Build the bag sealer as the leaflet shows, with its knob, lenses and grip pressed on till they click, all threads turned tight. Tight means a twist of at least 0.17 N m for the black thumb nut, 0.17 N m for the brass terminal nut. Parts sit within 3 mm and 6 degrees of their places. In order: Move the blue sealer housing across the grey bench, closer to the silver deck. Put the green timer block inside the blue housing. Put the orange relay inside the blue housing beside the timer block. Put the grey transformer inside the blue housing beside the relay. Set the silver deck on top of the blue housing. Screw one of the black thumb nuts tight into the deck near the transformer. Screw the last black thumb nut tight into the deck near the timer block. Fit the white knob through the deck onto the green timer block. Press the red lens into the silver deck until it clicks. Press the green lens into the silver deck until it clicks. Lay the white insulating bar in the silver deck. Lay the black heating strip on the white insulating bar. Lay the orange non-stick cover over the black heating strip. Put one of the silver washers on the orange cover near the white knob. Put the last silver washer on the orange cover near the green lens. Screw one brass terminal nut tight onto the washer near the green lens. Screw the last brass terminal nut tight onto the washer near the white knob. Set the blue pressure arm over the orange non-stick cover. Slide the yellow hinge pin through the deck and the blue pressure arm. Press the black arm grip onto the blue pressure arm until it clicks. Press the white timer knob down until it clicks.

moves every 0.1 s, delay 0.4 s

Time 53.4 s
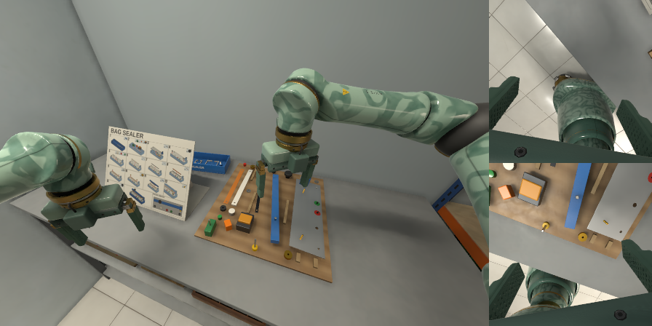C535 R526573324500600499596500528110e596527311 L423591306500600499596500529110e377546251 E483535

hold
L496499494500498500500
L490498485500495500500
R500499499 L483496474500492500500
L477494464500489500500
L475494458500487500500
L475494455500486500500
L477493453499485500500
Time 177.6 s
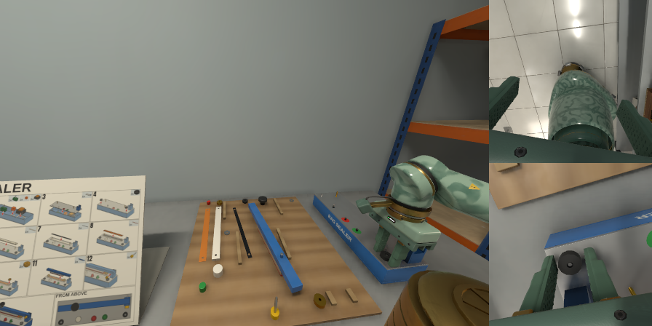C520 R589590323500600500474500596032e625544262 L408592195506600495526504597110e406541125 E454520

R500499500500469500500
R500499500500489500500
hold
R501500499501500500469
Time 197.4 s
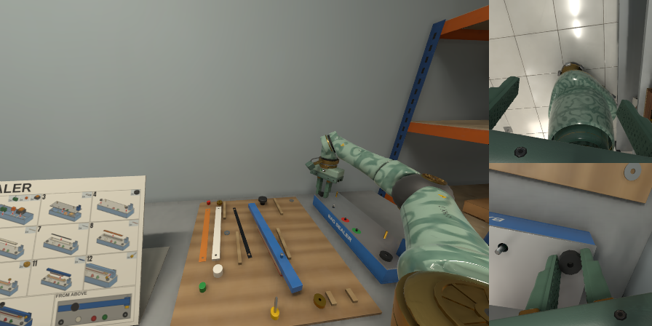C520 R583590396501600500468500595024e597546326 L408592195506600495526504597110e406541125 E454520

R500499500500555501500
R500499500499555501500
R500499501500552501500
R500499501500533501500
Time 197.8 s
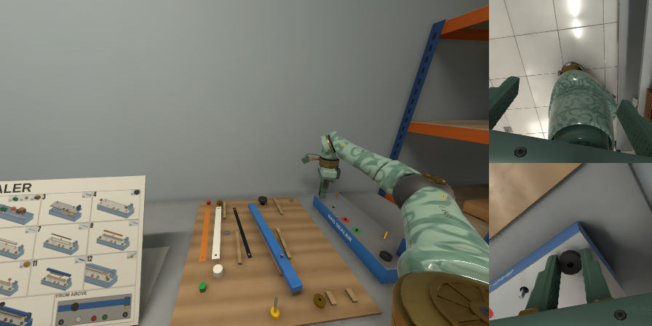C520 R583590396501600501549499587024e597546326 L408592195506600495526504597110e406541125 E454520

hold
hold
hold
R500499501500500501510
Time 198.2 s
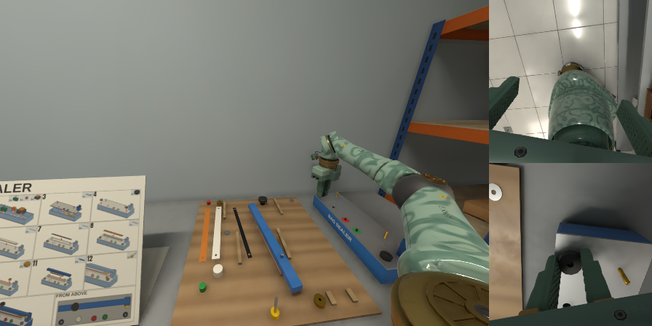C520 R583590396501600500596499529024e597546326 L408592195506600495526503597110e406541125 E454520

R500499501500500501508
R500499500
hold
R500499499501487500500
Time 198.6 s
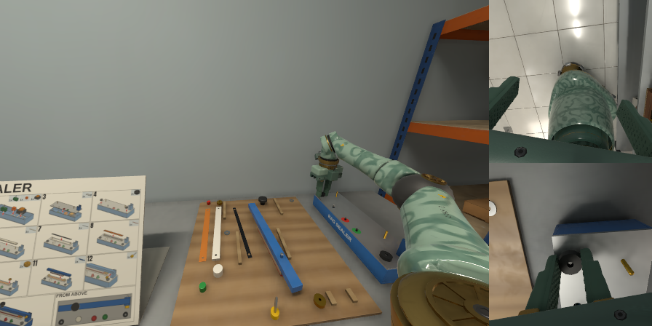C520 R583590396501600500597499525032e597546326 L408592195506600495526503597110e406541125 E454520

R500500500501465500500
R501500500500450500500
R500499500500445500500
R500499500501445499500
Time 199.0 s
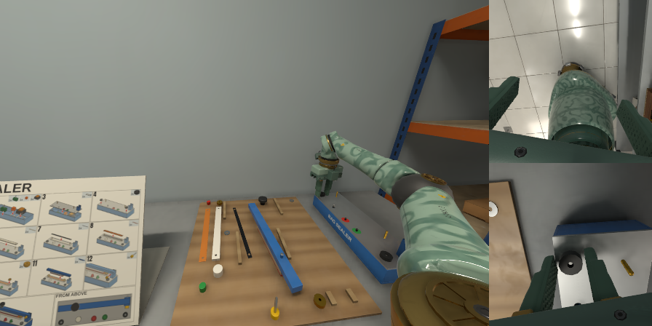C520 R583590396500600501595499532032e597546326 L408592195506600495526504597110e406541125 E454520

R500500499501445499500
R501500499500444500500
R500499500500444500500
R500499500501444500500
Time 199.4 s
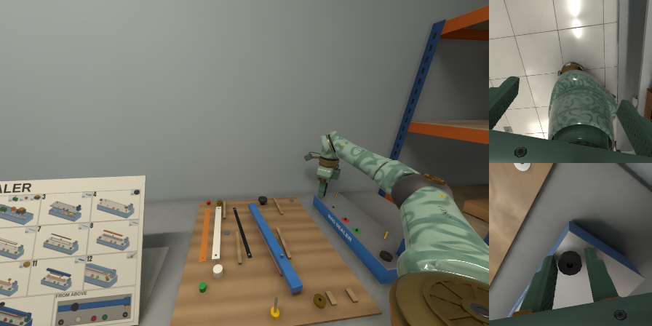C520 R583590396500600501544499590032e597546326 L408592195506600495526504596110e406541125 E454520

R500500499501445500500
R501499499501445499500
R500499500501444499500
R500499500500444500500
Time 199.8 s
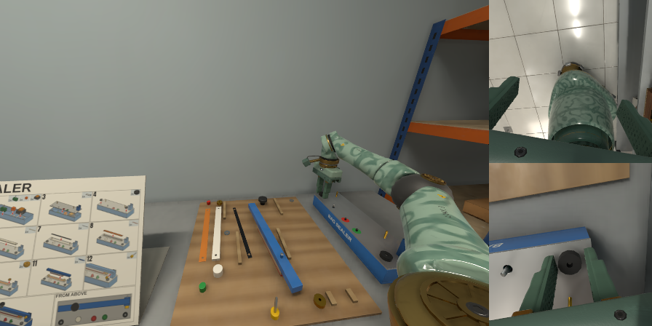C520 R583590396500600500463500593032e597546326 L408592195506600495526504596110e406541125 E454520

R500500500500445500500
R500500500501445500500
R501499500501444500500
R501499499501445500500
